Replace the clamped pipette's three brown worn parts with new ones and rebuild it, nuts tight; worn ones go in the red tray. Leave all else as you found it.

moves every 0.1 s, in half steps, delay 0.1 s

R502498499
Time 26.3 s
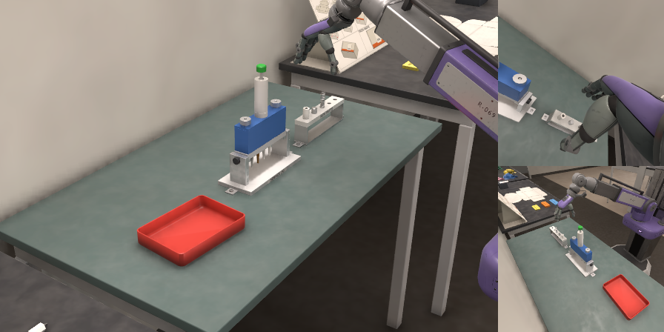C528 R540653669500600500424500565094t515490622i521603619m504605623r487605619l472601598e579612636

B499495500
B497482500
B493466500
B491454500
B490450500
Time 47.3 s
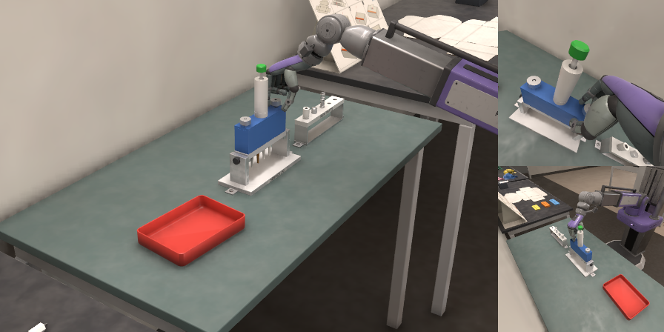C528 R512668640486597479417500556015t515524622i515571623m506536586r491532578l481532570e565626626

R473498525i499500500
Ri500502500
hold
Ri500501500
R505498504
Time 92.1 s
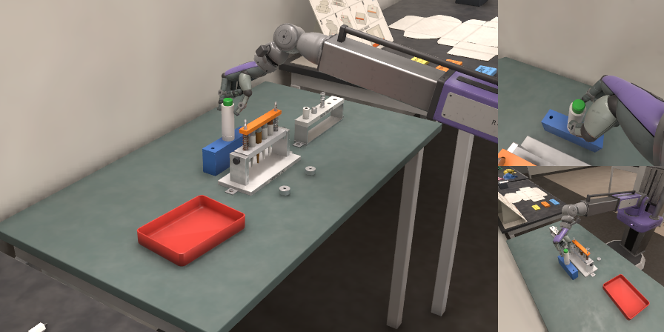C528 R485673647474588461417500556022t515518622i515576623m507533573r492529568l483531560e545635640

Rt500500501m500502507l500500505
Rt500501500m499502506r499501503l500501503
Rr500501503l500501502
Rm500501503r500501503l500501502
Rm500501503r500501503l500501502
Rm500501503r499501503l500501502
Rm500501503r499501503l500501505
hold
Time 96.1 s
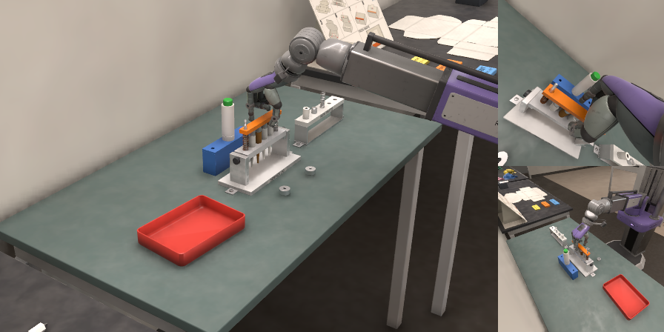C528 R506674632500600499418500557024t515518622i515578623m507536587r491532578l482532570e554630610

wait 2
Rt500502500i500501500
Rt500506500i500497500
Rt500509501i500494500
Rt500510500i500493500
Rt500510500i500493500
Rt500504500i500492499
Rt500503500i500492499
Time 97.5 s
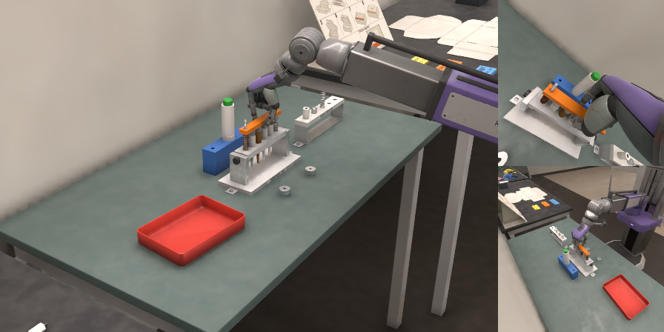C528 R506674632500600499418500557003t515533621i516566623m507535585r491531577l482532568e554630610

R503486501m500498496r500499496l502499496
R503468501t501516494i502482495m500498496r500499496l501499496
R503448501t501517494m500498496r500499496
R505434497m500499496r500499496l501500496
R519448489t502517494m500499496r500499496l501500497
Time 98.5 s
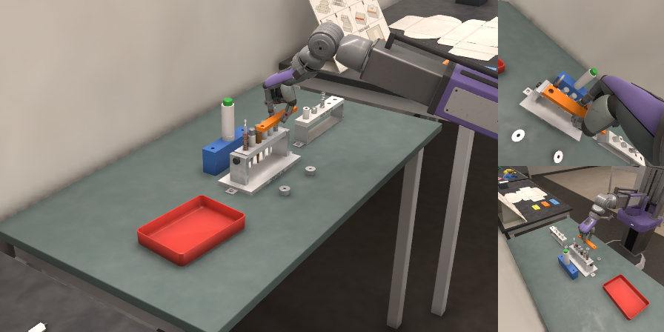C528 R518674623500600500418500557000t515533622i515564622m507531573r492528567l483530558e566630602

R546588471
R542590473
R537586476m500501498r500501498
R528578484
R516562491
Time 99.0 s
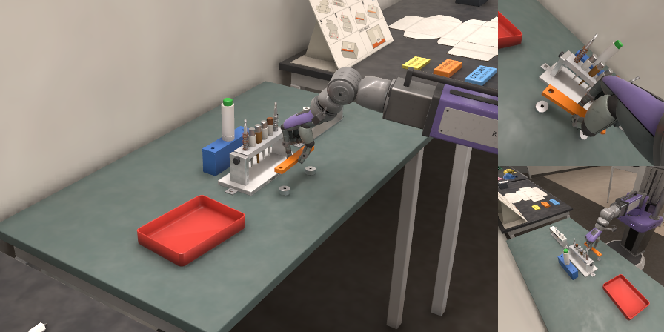C528 R527697617500600500418500557001t515533622i515564622m507532571r492529564l483531556e576649596

R508550498
R504532500
R503512501
hold
hold
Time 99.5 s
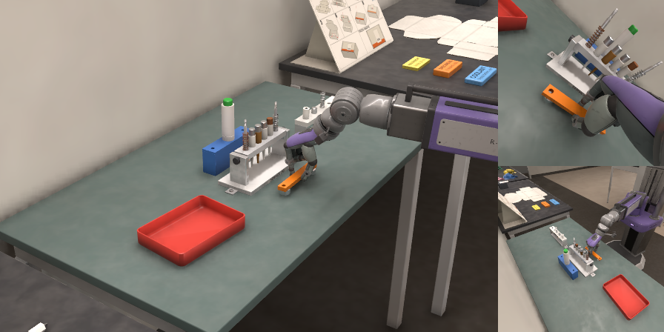C528 R528704616500600499418500557001t515533622i515564622m507533570r492529564l483531556e577655595

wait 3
Rt501509497i501492498r500500499
Rt501500500i500499500r500500501
Rt500499500i500501500r499500500
Rt500499500r500500499
Rt500499500r500500499
Ri500501500
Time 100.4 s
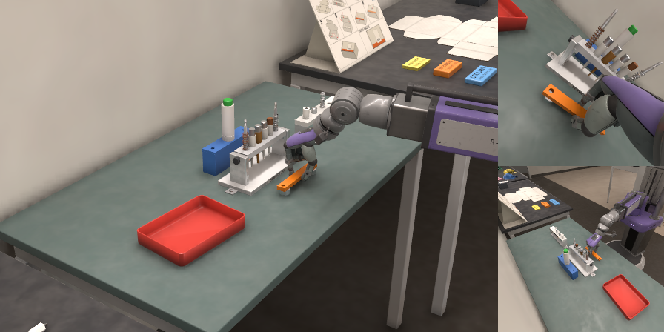C528 R528704616500600499418500557004t515531622i515566623m507533570r492529565l483531557e577655595

Rt500496500i500504500
hold
Rm500500503r500500502l500500502
Rt500496500i500502500m500502506r500500503l500500508
Rt500497500m500502508r499502509l500499508
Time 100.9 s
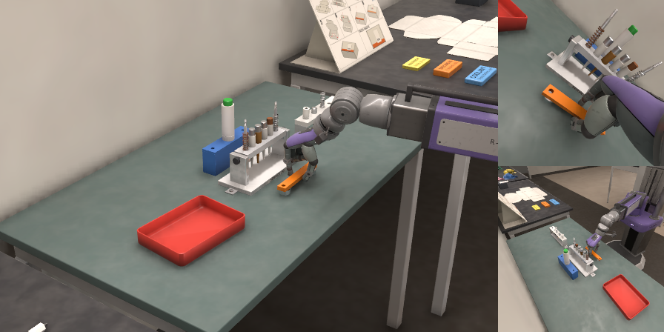C528 R528704616500600499418500557010t515527622i515570623m507533572r492529566l483531557e577655595

Rm500500509l500500505
Rm499502509r499501506l500500505
Rr500501503l500500504
R500490500m500503504r500501503l500501503
R498474501m500501503r500501502l500501502
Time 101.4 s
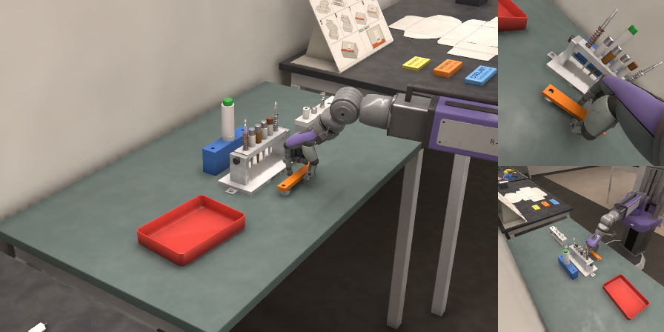C528 R528704616500600499418500557014t515524622i516571623m506535584r491531576l482530567e577655595

R492466502l500501502
R482470501m500500502r500500501l500501503
R479480500
Rl500501502
R498496501
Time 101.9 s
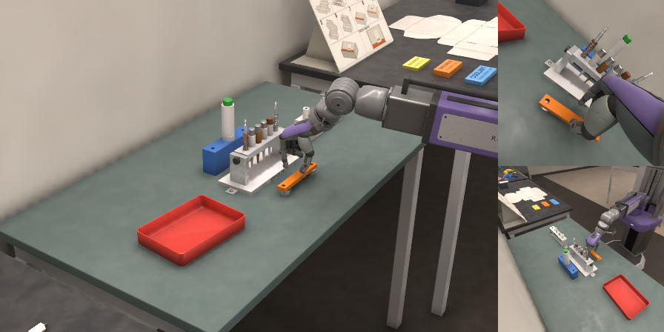C528 R525698616500600499418500557015t515524622i516571623m506536587r491531578l482532570e573650596

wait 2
Rt500499501i500502501
Rt500492502i501510501m499506511
Rt500480502i503521499m498523527
Rt500472500i505527496m499552534
Rt500474498i506523495m501560524
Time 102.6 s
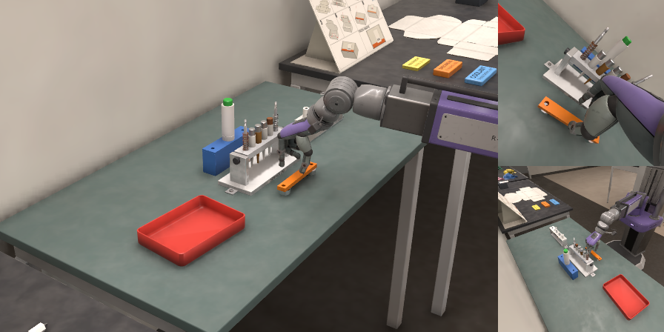C528 R524698616500600499418500557031t514516624i517581623m505543599r491532578l482532570e573650596

Ri506513497m502543510
Rm501524501
hold
hold
R501484502t501504500i500497501m500495499
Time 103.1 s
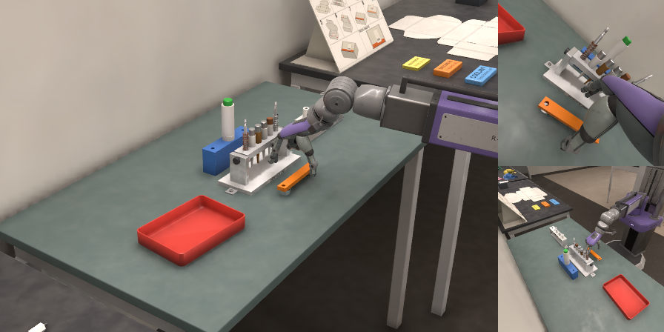C528 R524698616500600499418500557094t514491622i524603619m506604623r491532578l482532570e573650596

R501464502t501507500i500494502m500491500
R498436501t500510500i500491503m500489500
R496416500t500511500i500490503m500490500
R487400501t500511500i500489502m500489500
R479390500t500511500i500489501m500489500
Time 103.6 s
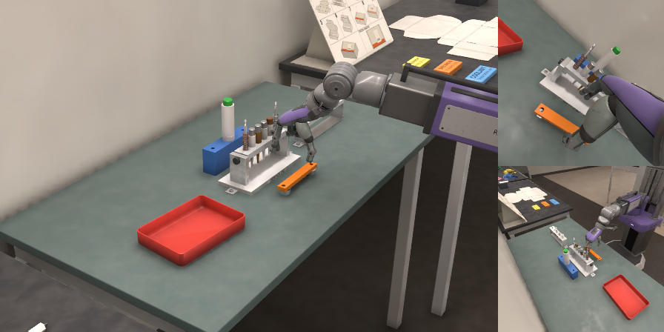C528 R523685617500600499418500557075t515502622i524593622m506592623r491532578l482532570e571637596

R470390501t500510500i500489501m500489500
R463392503t500507500i500489500m500489500
R452400505t500506500i500489500m500489500
R438408504t500505500i500492500m500489500
R421438504t500506500i500494500m500494500
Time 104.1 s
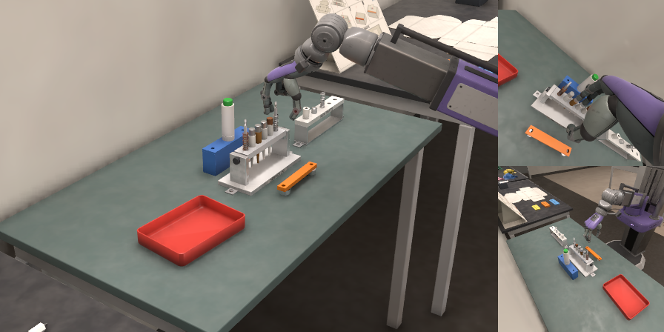C528 R515660617500600499418500557048t515514622i524577623m506576623r491532578l482532570e563618597

R414476504502498499500t500507500i500493500m500495500
R430532504t500508500
R460578503501500502500t500508500
R485602502t500504499i499497499m500497499r500500499
R498598501t500501500i499500500m501500500
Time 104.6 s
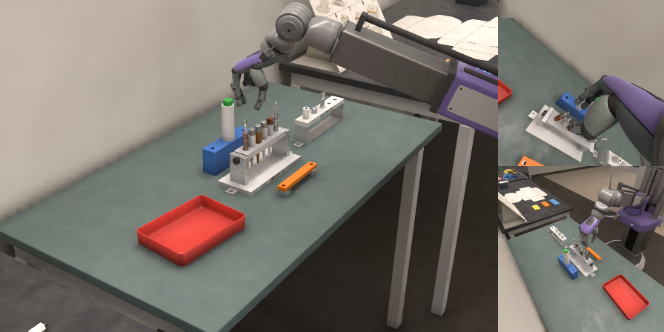C528 R497663618501600500417501556028t515525622i524567623m506568623r491532578l482532570e545622598

R503576501m501500500
R503552501t500501500i500501500m500501500
R503526501
R503508501
hold
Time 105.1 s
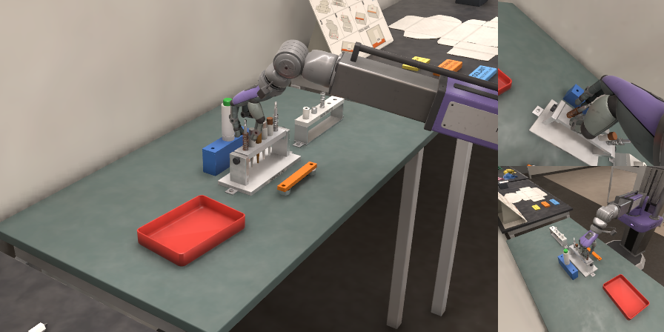C528 R497678618500600500417500556026t515527622i523567623m506568623r491532578l482532570e546633598

hold
hold
hold
R503496501
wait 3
Rt500503500i500498500m500497500
Rt500505500i501497500m500495500
Ri500497500
Rt499504500i500496500m500495500
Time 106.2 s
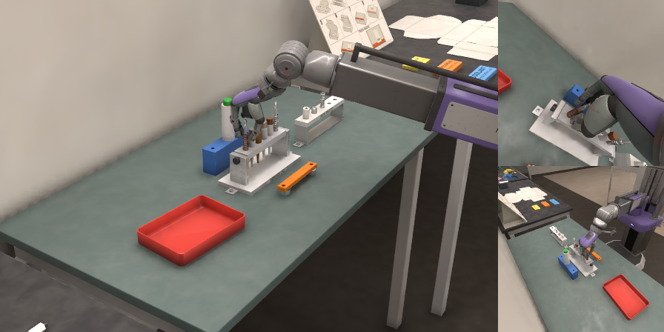C528 R497678618500600500418500557019t516531622i524565623m506564623r491532578l482532570e546632598

Rt499504500m500495500
Rt500504500i500496499m500495500
Rt500504500i500496499
Rt500504500
Rt500500499i500504501
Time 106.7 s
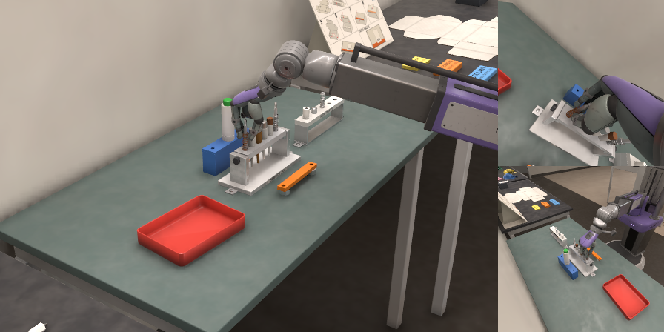C528 R497678618500600500418500557010t515535622i524560622m506558623r491532578l482532570e546632598

Rt501505498i500501500m500497499r500499498l501500500
Rt501510496i499496499m500494497r500499496l501499496
Rt501509497i499496499m500495498l502499496
R502484499t500504499i500499500m500498499r500499496l502499496
R502464499t501505498i500498500r500499496l501499496
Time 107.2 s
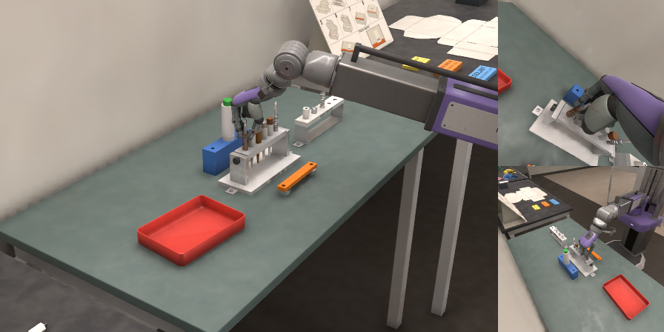C528 R497677618500600500418500557007t515537621i523562623m506556622r491531575l483531566e546632598

R502442499t501507497i500497499m500498499r500499496l501499496
R502428499t501509497i499496499m500497499r500499496l501499496
R502418499t502510496i499495498m500496498r500499496l501500497
R503416501t501507498i499495499m500497499r500499496l501500497
R496416489r500499496
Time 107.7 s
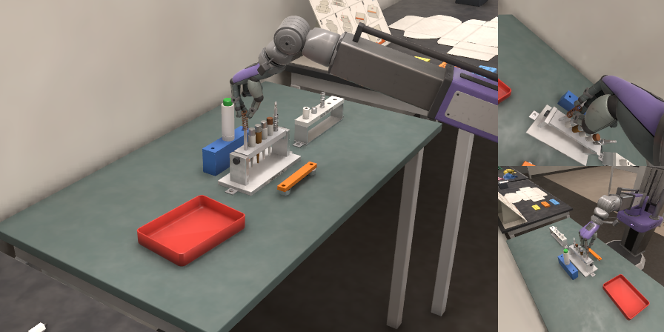C528 R497660618500600500418500557005t515539620i524562622m506555622r492529570l484530560e545617598

R485418467r500499496l500500498
R472444440i499494499r500500496l500501499
R459488418
R453530407
R454554409t501509497i499493498m500497499r500500497l500500499
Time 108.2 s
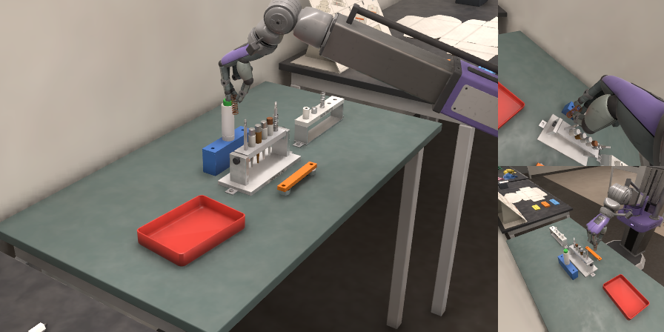C528 R488652602500600500418500557005t515538621i524561623m506555622r492529566l483531557e537610585

R457568414t501510496m500496499
R459574418t502512496i499492498r500500497
R462578423t502512495m499495498l501500501
R464582426t501510496m499497498
R466584434t501510496i498491498
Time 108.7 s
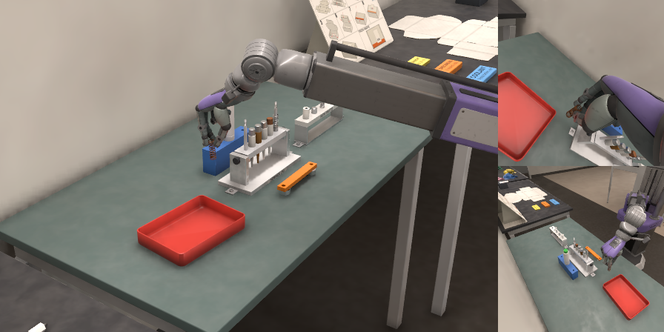C528 R477671581500600501418500557003t515540621i524562623m506553621r492529564l483531556e527626567

R471586443t501511496i498490497m500498499
R479576457i498489497
R488558472t502511496
R496534489
R501512497
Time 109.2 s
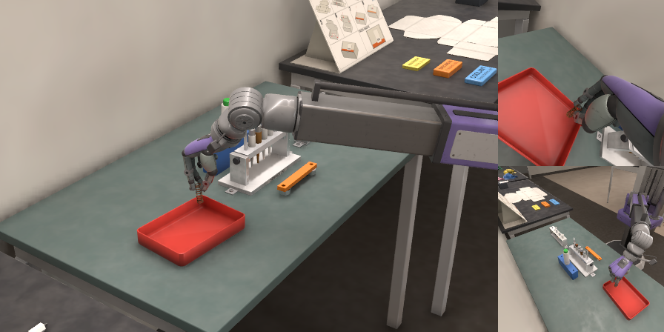C528 R472688572500600500418500557002t515540621i525562623m506553621r492529564l483531556e522640559

hold
hold
hold
R503518501
R503538501
R501548502
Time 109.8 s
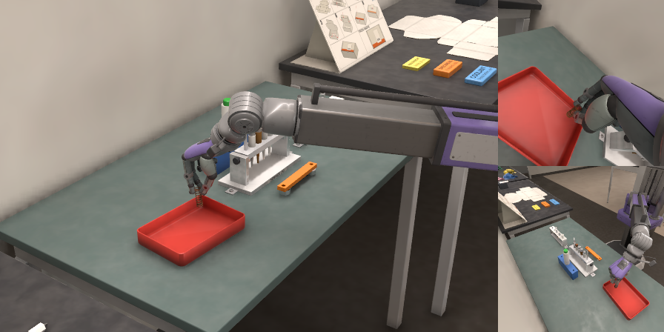C528 R472692571500600500418500557002t515540621i525562623m506552621r492529564l483531556e522645559

R501540502t503511495i497488497m500499500
R503524501
hold
R503498501
Rt504512495i498490497m500501500
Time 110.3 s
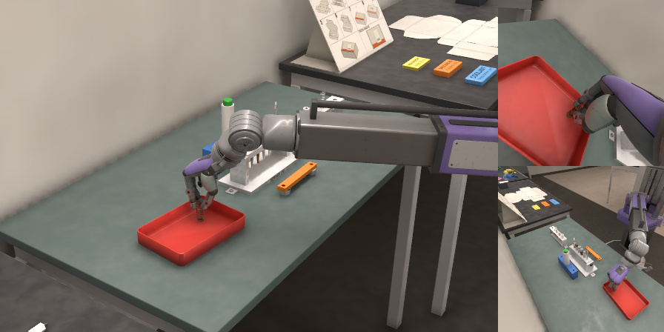C528 R472699572500600500417500557002t515540621i524561623m506552621r492529564l483531556e523650559

hold
Rt502506498i499495499r500500499
Rt499499500i500499500m500499500r500500499l500500499
Ri500499500m500499500r499500500l500500499
Rt499498500i500499500m500501500r499500500l500500501
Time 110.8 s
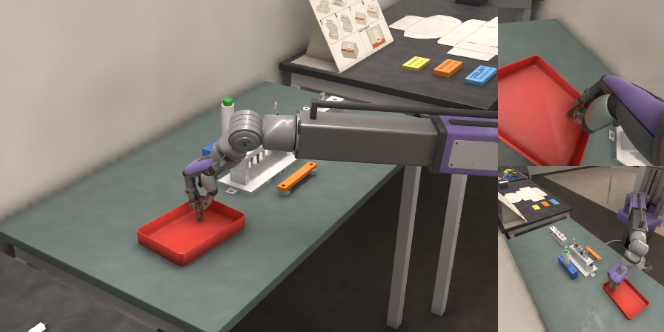C528 R472699572500600500418500557004t515539621i524563623m506552621r492529564l483531556e523650559

Ri499500500r500501500l500500501
Rt500499500i499501500m500503500r501500500
Rt500495500i499505500m500507500l500500501
Rt500491501i500508500m500513501r500500506l500500506
Ri500506500r499501507l500499507
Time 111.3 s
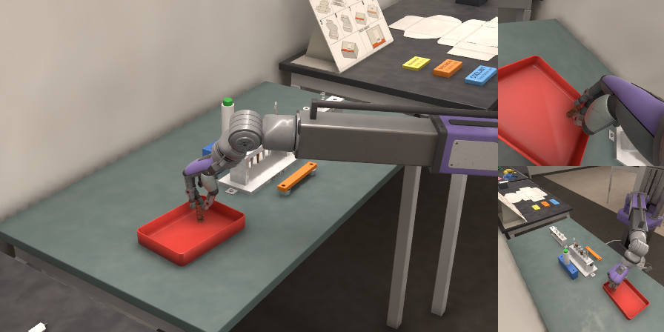C528 R472699572500600500418500557012t514535621i523566623m506557621r493529565l483531556e523650559

Ri500502499m501508501l500501507
Ri500498499r499501503l500501504
Rt501499500r500501503l500501503
Rr500501503
Rr500501503l500501502
Rt500499500r500501503l500501502
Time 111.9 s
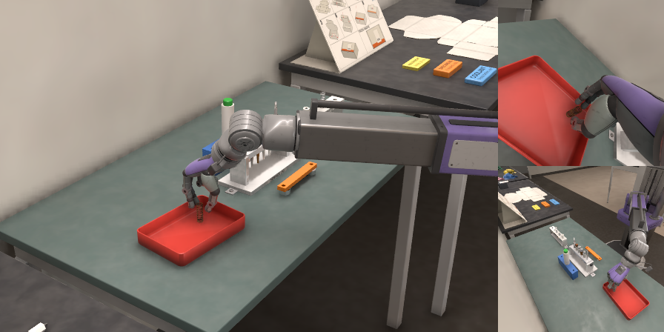C528 R472699572500600500418500557025t515528622i524568623m507567622r492531576l482532566e523650559

Rr500501503l500501505
R503486501
R504464502
R520446518
R548442546
R570450568
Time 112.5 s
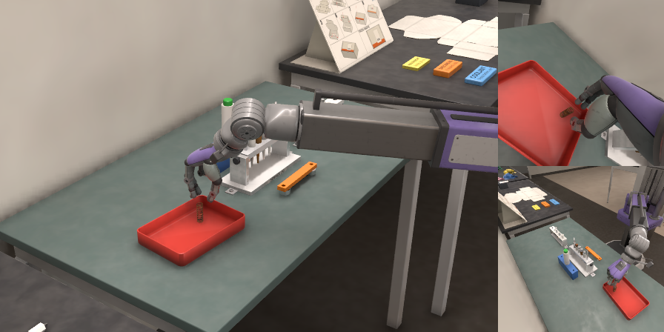C528 R476690576500600500418500557025t515527622i524568623m507567622r492532578l482532570e527643562

R579456579
R579462583
R580464585
R579464588l500500501
R577466587
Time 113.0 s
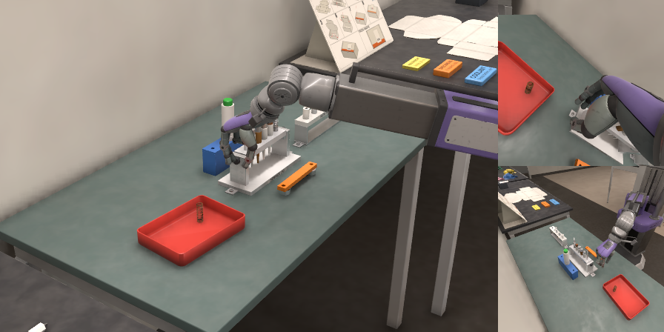C528 R496681597500600500417500556025t515527622i524568623m507567622r492532578l482532570e546635580

R574468591
R573470592
R572472595
R569474598
R569474601
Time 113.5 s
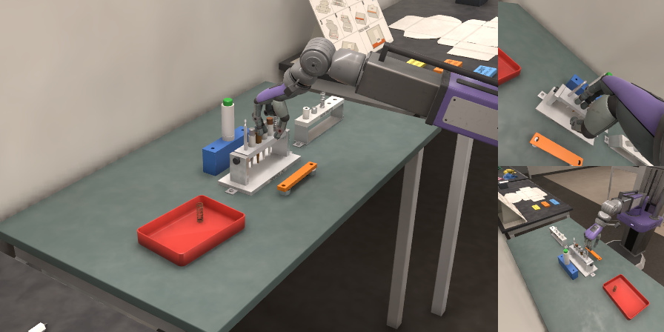C528 R514674620500600500417500556025t515527622i524568623m507567622r492532579l482532570e563630600

R565476599
R561478601
R561478603
R558480607
R557484608
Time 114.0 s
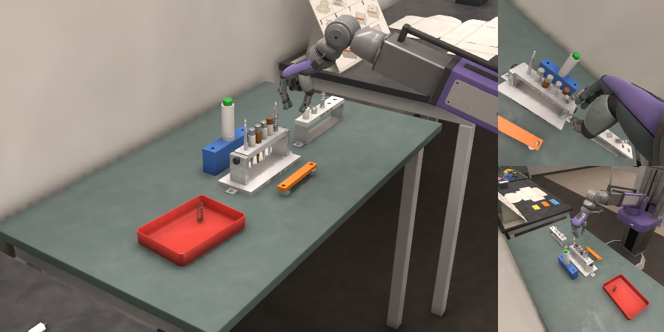C528 R529668646500600500417500556025t515527622i524568623m507567622r492532579l482532570e575625621

R553488610
R552490609
R549494611
R546498610
R544508611
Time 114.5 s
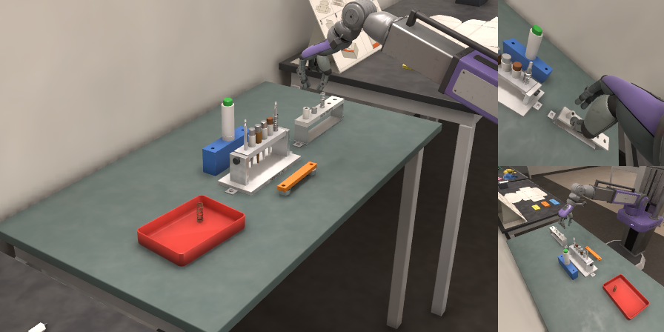C528 R542667674500600500417500556025t515527622i524568623m507567622r492532579l482532570e585624645

R543520609
R537538594
R526554568
R515562542
R508556518
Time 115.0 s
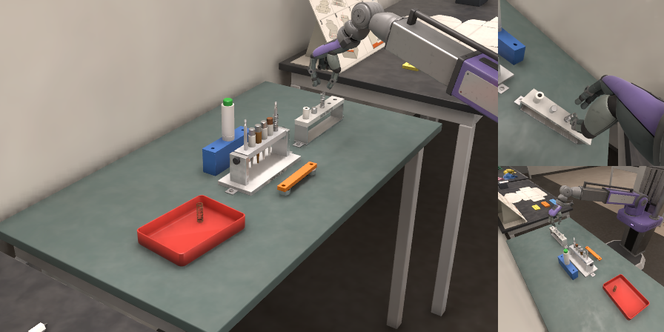C528 R549678695500600500417500556025t515527622i524568623m507567622r492532579l482532570e590632664

R504538502
R501518497
R501502497
hold
hold
Rt500503500i500498500m500497500
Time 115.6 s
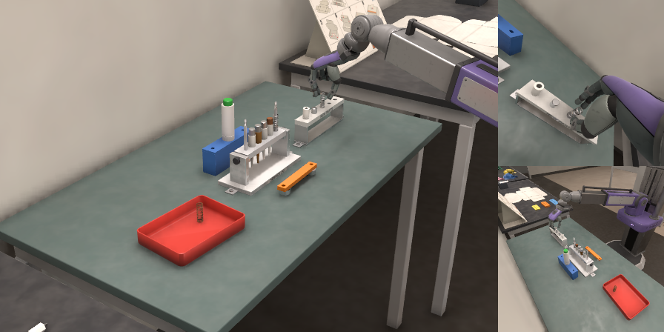C528 R550683695500600500418500557025t515528622i524568623m507567622r492532579l482532570e591637664

Rt500505500i500497500m500496500
Ri500497500m500496500
Rt500504500i500497500m500496500
Rt500504500i500497500m500496500
Rt500504500i500497500m500496500
Rt500504500i500496499m500496500
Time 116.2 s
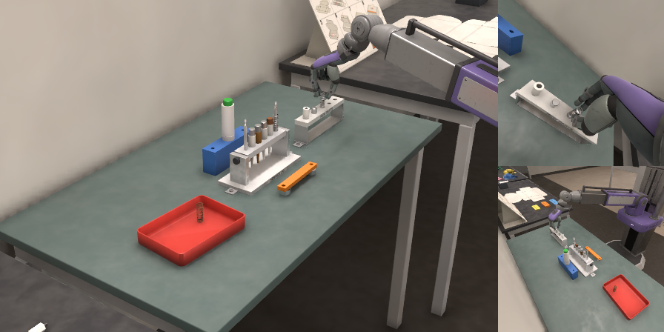C528 R550683695500600500418500557013t515534622i524563623m507561623r492532579l482532570e591637664

hold
Rt500499500i500497500m500501500
Rt500501500i500502501m500499500
Rt500507498m499497499r500499498l500500499
Rt501512496i499498500m499494498r500499496l501499497
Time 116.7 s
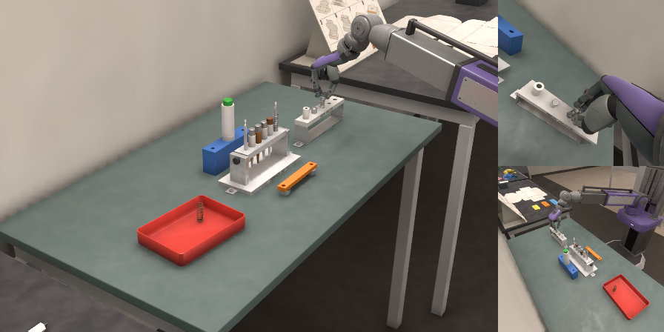C528 R550683695500600500418500557011t515535622i524561623m507559623r492532579l482532570e591637664

Rt501513495i499496499m499493497l502499496
Ri499494499m500492497r500499496l502499496
R502486499m500492497r500499496l502499496
R502466499r500499496l501499496
R498440497r500499496l501499496
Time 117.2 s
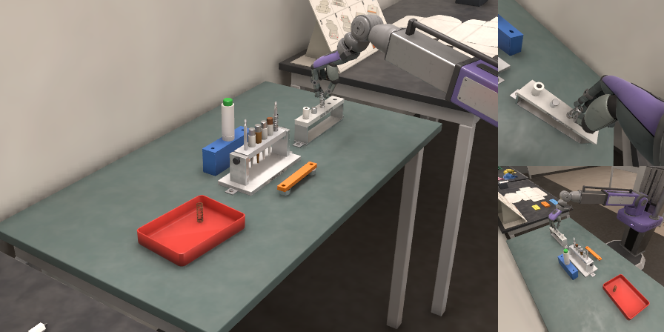C528 R550681695500600500418500557006t516539621i523561623m506557623r492530574l484530564e591635664

R494422490t499511496r500499496
R484416472r500499496l500500497
R468420449r500499496
R454434430
R447448418t500512495r500499496l500501499
